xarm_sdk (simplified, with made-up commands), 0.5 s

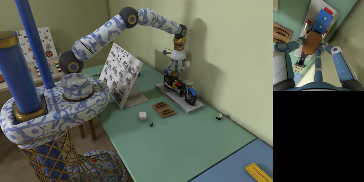R 659 -51 144, -1 -2 -100, 100 -5 -1, 25, tips 0 -48 146, 6 2 146, -7 2 146. Base. Camera -49 -832 674, 40 74 -54, 87 -49 -3
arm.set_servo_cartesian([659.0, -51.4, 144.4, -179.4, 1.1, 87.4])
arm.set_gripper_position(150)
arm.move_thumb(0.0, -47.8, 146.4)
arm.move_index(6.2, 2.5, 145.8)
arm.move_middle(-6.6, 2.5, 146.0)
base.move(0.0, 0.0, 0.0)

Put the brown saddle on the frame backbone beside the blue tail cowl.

arm.set_servo_cartesian([658.5, -52.3, 140.2, -179.4, 1.1, 87.4])
arm.set_gripper_position(60)
arm.move_thumb(0.0, -31.8, 144.0)
arm.move_index(-1.0, -7.3, 139.9)
arm.move_middle(2.0, -8.6, 138.8)
